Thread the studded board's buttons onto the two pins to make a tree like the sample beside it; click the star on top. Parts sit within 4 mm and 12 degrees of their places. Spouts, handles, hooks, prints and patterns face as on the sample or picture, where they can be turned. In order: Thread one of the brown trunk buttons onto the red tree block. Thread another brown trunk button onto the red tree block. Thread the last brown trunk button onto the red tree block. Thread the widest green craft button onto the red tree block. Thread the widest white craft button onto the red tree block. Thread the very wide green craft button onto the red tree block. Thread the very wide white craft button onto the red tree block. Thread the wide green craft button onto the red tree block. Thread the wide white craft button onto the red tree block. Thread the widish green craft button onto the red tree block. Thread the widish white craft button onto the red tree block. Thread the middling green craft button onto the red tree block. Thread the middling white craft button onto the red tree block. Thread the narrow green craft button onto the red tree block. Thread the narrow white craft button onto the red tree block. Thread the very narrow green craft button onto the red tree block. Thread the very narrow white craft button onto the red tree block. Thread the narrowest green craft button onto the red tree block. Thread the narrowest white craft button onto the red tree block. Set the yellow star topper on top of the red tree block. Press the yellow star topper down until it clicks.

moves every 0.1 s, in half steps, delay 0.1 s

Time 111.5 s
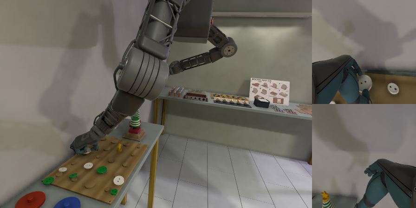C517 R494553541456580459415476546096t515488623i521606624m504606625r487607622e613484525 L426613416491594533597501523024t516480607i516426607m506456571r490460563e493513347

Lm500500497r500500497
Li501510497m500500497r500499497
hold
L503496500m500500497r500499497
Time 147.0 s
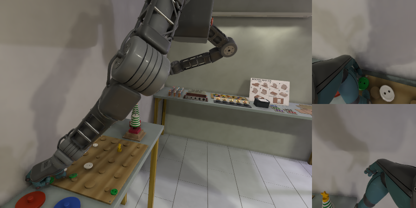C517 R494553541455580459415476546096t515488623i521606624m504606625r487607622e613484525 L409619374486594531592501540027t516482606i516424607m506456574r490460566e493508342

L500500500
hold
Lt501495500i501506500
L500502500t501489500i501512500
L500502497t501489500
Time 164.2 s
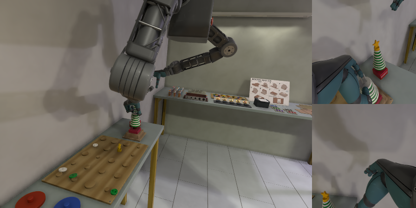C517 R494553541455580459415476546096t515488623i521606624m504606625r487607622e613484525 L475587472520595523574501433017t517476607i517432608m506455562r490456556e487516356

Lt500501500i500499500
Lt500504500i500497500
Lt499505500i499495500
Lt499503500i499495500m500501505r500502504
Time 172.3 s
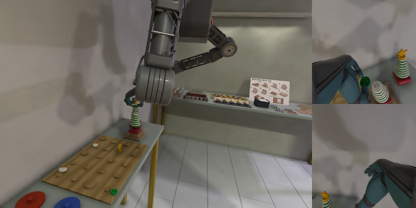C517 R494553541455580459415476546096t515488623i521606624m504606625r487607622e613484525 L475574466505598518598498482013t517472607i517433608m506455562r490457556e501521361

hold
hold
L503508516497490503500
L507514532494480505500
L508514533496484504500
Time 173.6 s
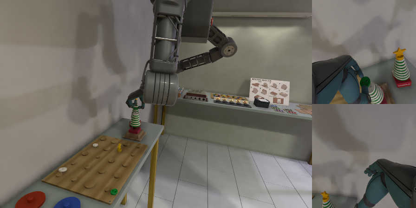C517 R494553541455580459415476546096t515488623i521606624m504606625r487607622e613484525 L476578471501599515600500491013t517472607i517433608m506455562r490457556e505524370

L500514500
L500528500
L500534500
L500530500e496500504
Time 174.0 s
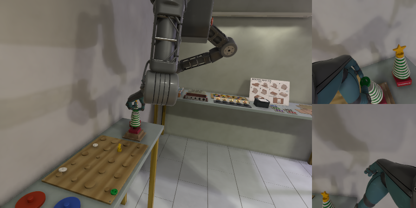C517 R494553541455580459415476546096t515488623i521606624m504606625r487607622e613484525 L476582471501599515600500491013t517472607i517433608m506455562r490457556e505524370

L501518499e494500503
hold
hold
L500500500
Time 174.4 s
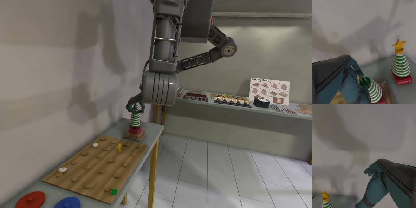C517 R494553541455580459415476546096t515488623i521606624m504606625r487607622e613484525 L476585471501599516600500492013t517472607i517433608m506455562r490457556e505524371

Lt501497499i501504499
Lt500499500i500501500
Lt500501500i500499500
L501498501t499504500i499497500
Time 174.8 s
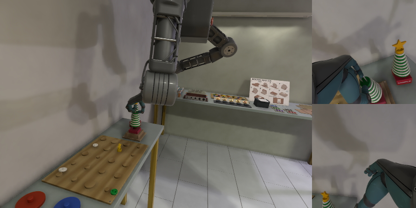C517 R494553541455580459415476546096t515488623i521606624m504606625r487607622e613484525 L476585471501599516600500491013t517472607i517433608m506455562r490457556e505524371

Lt499506500i499494500
Lt499506500m500501505r500502504
Lt500504500m500502507r500503506
Lm500502507r500502507
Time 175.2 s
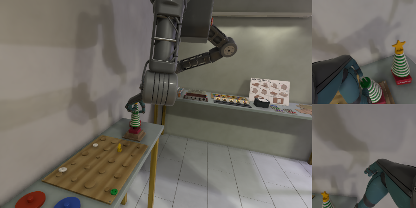C517 R494553541455580459415476546096t515488623i521606624m504606625r487607622e613484525 L476585471501599516600500491022t516478607i516427608m506456565r490458558e505524371

L497500497m500500506r500501505
L494492484m500500505r500500504
L486486464500498500500
L473488433500496500500
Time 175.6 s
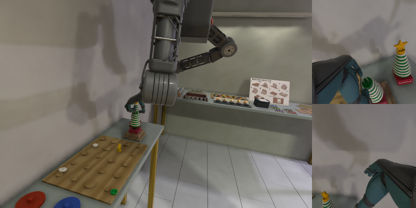C517 R494553541455580459415476546096t515488623i521606624m504606625r487607622e613484525 L476584469501599516600500491023t516480607i516427608m506457573r490460565e504524370

L456494411503496500500e478466418
L442504396504494502500e471456408
L435512391505492503500e474450411
L435520394505490503500e480448421
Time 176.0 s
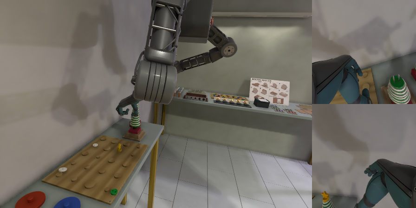C517 R494553541455580459415476546096t515488623i521606624m504606625r487607622e613484525 L466583451500598518600501495023t516480607i516427608m506457574r490460566e501518354

L434522396505488503500e483446430
L432526397507486505500e482448438
L431530395507486505500
L431532398507488505500
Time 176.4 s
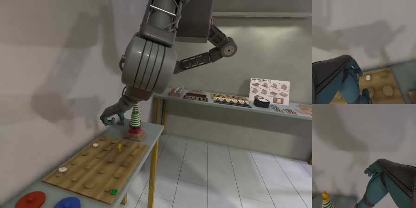C517 R494553541455580459415476546096t515488623i521606624m504606625r487607622e613484525 L454587432496598522600503503023t516480607i516427608m506457574r490460566e497507339

L431532401507488505500
L431536401507486505500
L431538401507486505500e490472480
L429540402507488505500e488478487
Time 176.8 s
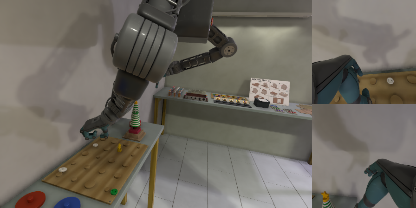C517 R494553541456580459415476546096t515488623i521606624m504606625r487607622e613484525 L437595409490596526599506513023t516480607i516427608m506457574r490460566e495499332

L428540404507490505500e489488494
L430546407505490503500
L434550414504492502500
L446546436501494501500
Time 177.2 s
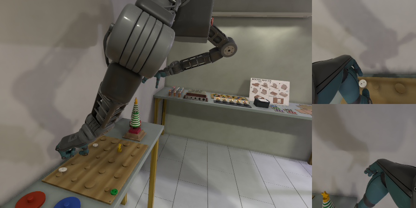C517 R494553541455580459415476546096t515488623i521606624m504606625r487607622e613484525 L422604390486594530598508520023t516480607i516427608m506457574r490460566e493496330

L463540458501496501500
L481524482
hold
L499500499
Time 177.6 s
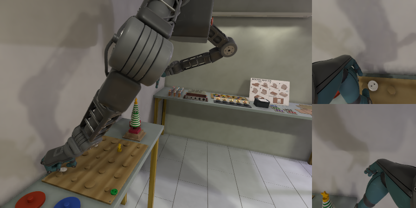C517 R494553541455580459415476546096t515488623i521606624m504606625r487607622e613484525 L416610382485594531597508522023t516480607i516427608m506457574r490460566e493501334

hold
L500502503
L498506518494494500500
L495514531492490500500
L494526535492488500500
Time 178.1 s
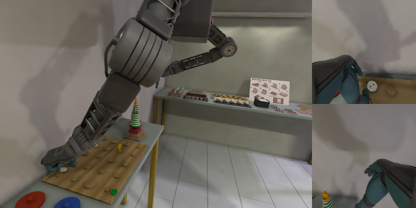C517 R494553541455580459415476546096t515488623i521606624m504606625r487607622e613484525 L415611384484595528596509525023t516480607i516427608m506457574r490460566e492502335

L494536524493488501500e493536541
L497532511494492500500
L499522501
L500510497
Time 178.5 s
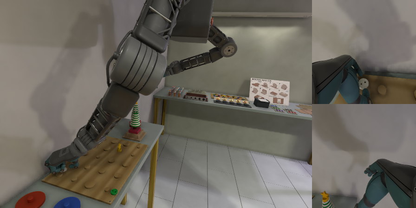C517 R494553541455580459415476546096t515488623i521606624m504606625r487607622e613484525 L414617388483596523595510531023t516480607i516427608m506457574r490460566e491508342

L501504499
hold
hold
L499502499t501488500i501511500
Lt500497499i500503499
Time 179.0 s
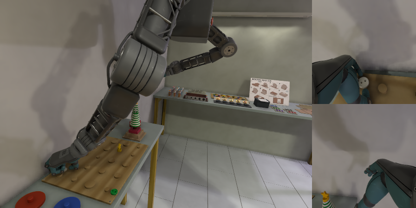C517 R494553541455580459415476546096t515488623i521606624m504606625r487607622e613484525 L414618388483596523595510531022t516479607i516427608m506457574r490460566e491509343

L499502499t500497500i500504500
Lt500502499i501503499
Lt500497499i501507498m500500498r500500498
L500498500t501493497i502509496m500500497r500500497
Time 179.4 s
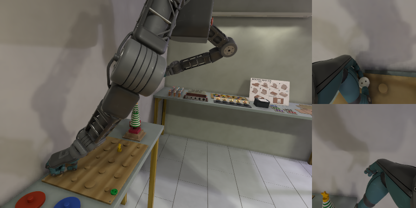C517 R494553541455580459415476546096t515488623i521606624m504606625r487607622e613484525 L414619387483596523595510531015t517475606i517433608m506457574r490460566e491509343

L500492503t501492497i501508496m500500497r500500497
L501482504t501489496i502510496m500500497r500500497
L501468504m500500497r500500497
L500458500t500490496i502511496m500500497r500500497
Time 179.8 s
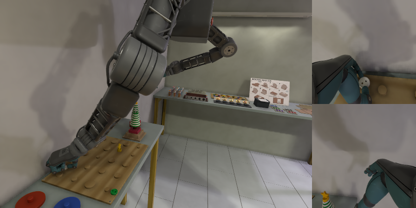C517 R494553541455580459415476546096t515488623i521606624m504606625r487607622e613484525 L414616388483596523595510531014t517474607i518434608m506457570r490460562e491508342

L500470500m500500497r500500497
L500488500
Lm500500497r500499497
hold
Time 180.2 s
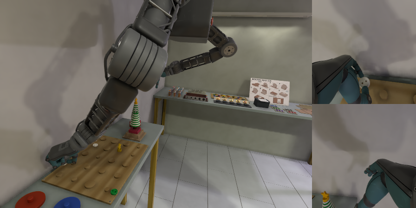C517 R494553541455580459415476546096t515488623i521606624m504606625r487607622e613484525 L414611388483596523595510531013t517474607i518434608m506457567r490460559e491505338

hold
Lm500499498r500499499
L505486503
L517464504500502500500
L533440516501508499500e501458459
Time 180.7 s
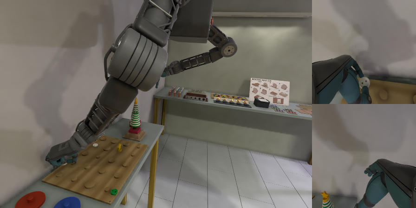C517 R494553541455580459415476546096t515488623i521606624m504606625r487607622e613484525 L414610389483596523595510531014t517474607i518434608m506456563r490458556e491504338

L549424537503514497500e498448453
L562420560504520496500e498452459
L568428573503524495500e496462471
L568440582505526493500e495474483
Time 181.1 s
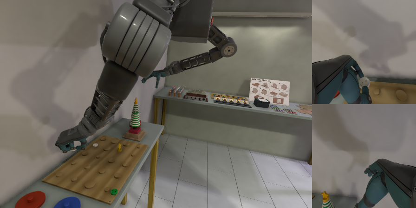C517 R494553541455580459415476546096t515488623i521606624m504606625r487607622e613484525 L424596396486596526597508522014t517474607i518434608m506456563r490458556e491495329

L564446587505528493500e493484493
L564452590506530492500e493496498
L563458591506532492500e490502504
L560462594506532492500
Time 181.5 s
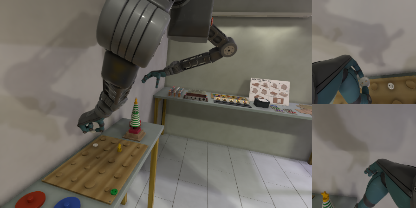C517 R494553541455580459415476546096t515488623i521606624m504606625r487607622e613484525 L436586411495595529600504506014t517474607i518434608m506456563r490458556e490491327

L560464597507532493500
L562468597506532492500
L564472599506530492500
L561476601506528492500e485540540
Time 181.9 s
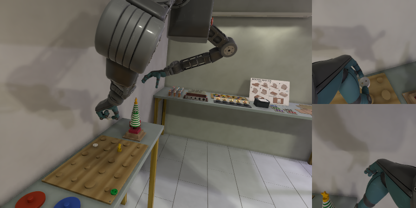C517 R494553541455580459415476546096t515488623i521606624m504606625r487607622e613484525 L449578430507594533599499484014t517474607i518434608m506456563r490458556e488495330

L562480603505526493500e483546550
L562486603505524493500e487550557
L564492601504522496500e495554563
L553500584503516497500
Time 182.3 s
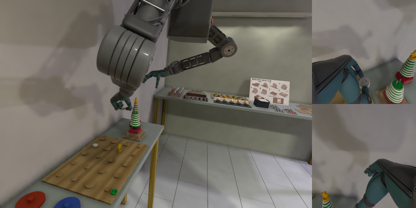C517 R494553541455580459415476546096t515488623i521606624m504606625r487607622e613484525 L463574451518592533593494465014t517474607i518434608m506456563r490458556e486505340

L538508560501508499500
L522510531
L511506512
hold
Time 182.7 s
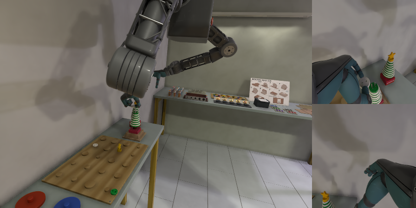C517 R494553541455580459415476546096t515488623i521606624m504606625r487607622e613484525 L473574467523591533590493456014t517474607i518434608m506456563r490458556e487512350

hold
hold
L506508516500502497500
L513514529500504497500
L513514529
